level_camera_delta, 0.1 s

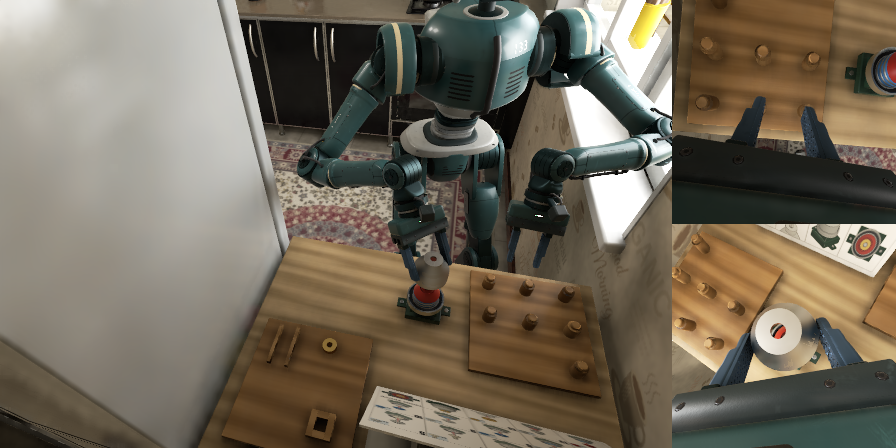R 161 666 487, 28 79 -55, -89 -1 -46, 72. L 373 694 522, -16 88 -45, -94 1 35, 43. Base. Camera 820, -4 73 68, 100 6 0

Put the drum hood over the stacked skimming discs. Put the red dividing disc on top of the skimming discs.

R500500500500499500494 L504500499500499500500 B500500500
